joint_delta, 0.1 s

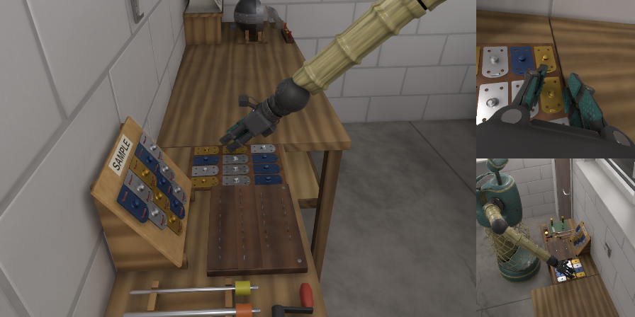R joints 119 40 18 89 7 4 121, 938 -413 41, 69 18 -70, 25 -97 0, 40. Torso joints 619. Base. Camera 405 281 571, 49 -66 -57, -81 -58 -2

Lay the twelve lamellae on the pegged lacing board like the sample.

R497501503499499501499500 B500500500
